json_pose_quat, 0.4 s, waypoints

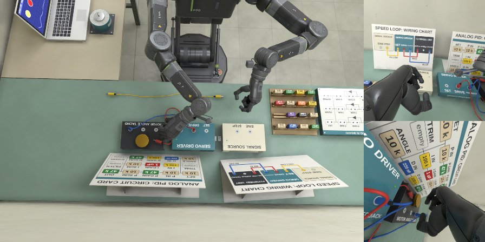R 686 -195 944, -22 -70 -68, 95 -32 3, 14, tips 17 26 106, 17 67 107, 7 43 75, -10 40 66, -21 39 59. L 583 130 996, 23 -60 -77, -93 -36 0, 14, tips 17 -26 107, 17 -68 108, 6 -43 74, -10 -40 66, -22 -39 60. Base. Camera 948 -136 2066, -26 3 -97, -1 100 3
{"right": {"position": [0.686, -0.195, 0.944], "rotation": [0.243, 0.748, 0.531, -0.316], "gripper": 0.014, "thumb": [0.017, 0.026, 0.106], "index": [0.017, 0.067, 0.107], "middle": [0.007, 0.043, 0.075], "ring": [-0.010, 0.040, 0.066], "little": [-0.021, 0.039, 0.059]}, "left": {"position": [0.583, 0.130, 0.996], "rotation": [0.193, 0.776, -0.530, 0.282], "gripper": 0.014, "thumb": [0.017, -0.026, 0.107], "index": [0.017, -0.068, 0.108], "middle": [0.006, -0.043, 0.074], "ring": [-0.010, -0.040, 0.066], "little": [-0.022, -0.039, 0.060]}, "base": [0.000, 0.000, 0.000]}

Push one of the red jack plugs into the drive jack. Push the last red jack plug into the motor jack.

{"right": {"position": [0.687, -0.195, 0.941]}, "left": {"position": [0.585, 0.130, 0.995], "rotation": [0.192, 0.776, -0.531, 0.282], "gripper": 0.015, "little": [-0.021, -0.039, 0.060]}, "base": [0.041, -0.007, -0.004]}
